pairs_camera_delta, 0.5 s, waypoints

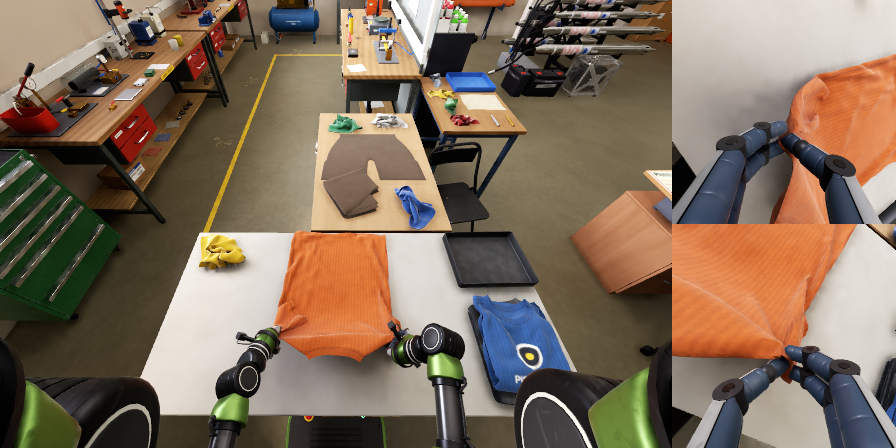R 192 371 816, -1 22 98, 81 -57 13, 0, tips 0 -3 144, 12 8 145, -12 6 147. L -194 368 816, 0 31 95, 38 -88 29, 0, tips 0 4 145, 12 -5 147, -12 -4 146. Base. Head 0 52. Camera 1043, 0 -62 -78

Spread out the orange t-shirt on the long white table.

R: position x=+0 y=+117 z=+13 rotation rx=-10.7 ry=-1.1 rz=-2.8 grip=+1 thumb thumb_x=+0 thumb_y=+28 thumb_z=-19 index index_x=+0 index_y=-21 index_z=-11 middle middle_x=+0 middle_y=-25 middle_z=-14 | L: position x=+0 y=+119 z=+14 rotation rx=-9.9 ry=-0.1 rz=-0.1 grip=+1 thumb thumb_x=+0 thumb_y=-30 thumb_z=-21 index index_x=+0 index_y=+26 index_z=-16 middle middle_x=+0 middle_y=+23 middle_z=-13 | base forward=+0 left=+0 turn_left=+0.0 | head pan=+0.0 tilt=+0.1
